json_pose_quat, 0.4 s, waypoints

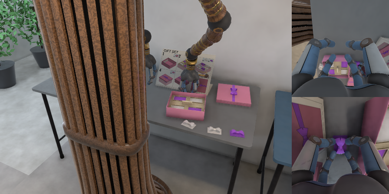R 639 -160 24, -7 -1 -100, -77 64 5, 49, tips 0 -34 179, 35 0 179, 0 34 179, -34 0 179. L 439 71 174, 0 0 -100, 56 83 0, 54, tips 0 37 179, 37 0 179, 0 -37 179, -36 0 179. Base. Camera -765 -524 858, 77 38 -52, 43 -90 -3
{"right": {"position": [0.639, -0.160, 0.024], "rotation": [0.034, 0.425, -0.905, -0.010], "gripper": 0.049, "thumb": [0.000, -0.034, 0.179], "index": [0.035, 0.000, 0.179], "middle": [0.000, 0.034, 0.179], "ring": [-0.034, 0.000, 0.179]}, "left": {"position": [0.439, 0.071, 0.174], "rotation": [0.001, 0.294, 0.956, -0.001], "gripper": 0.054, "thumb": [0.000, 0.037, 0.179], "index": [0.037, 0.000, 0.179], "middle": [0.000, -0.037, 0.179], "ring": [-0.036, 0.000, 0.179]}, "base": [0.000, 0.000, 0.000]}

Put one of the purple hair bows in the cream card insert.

{"right": {"gripper": 0.032, "thumb": [0.000, -0.026, 0.178], "index": [0.025, 0.000, 0.177], "middle": [0.000, 0.024, 0.177], "ring": [-0.024, 0.000, 0.177]}, "left": {"position": [0.439, 0.072, 0.174], "rotation": [0.000, 0.294, 0.956, -0.001], "thumb": [0.000, 0.036, 0.179], "ring": [-0.037, 0.000, 0.179]}}
